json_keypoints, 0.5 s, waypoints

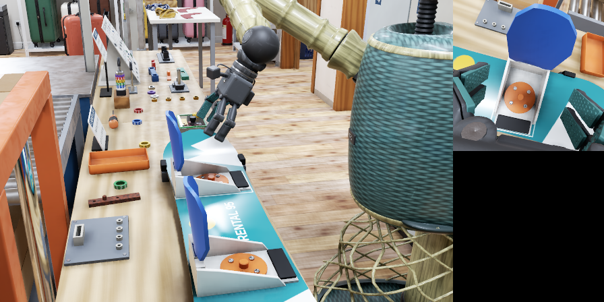R 585 113 194, 52 9 -85, 16 -99 0, 112. Base. Camera 570 1203 600, -2 -92 -39, -100 2 0
{"arm": {"points": [522.0, 102.0, 295.6, 574.3, 177.5, 194.1, 595.5, 47.6, 193.8]}, "base": [0.0, 0.0, 0.000]}

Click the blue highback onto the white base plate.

{"arm": {"points": [493.8, 97.3, 315.6, 545.3, 172.2, 213.2, 566.5, 41.9, 213.6]}, "base": [0.1, 0.0, 0.000]}
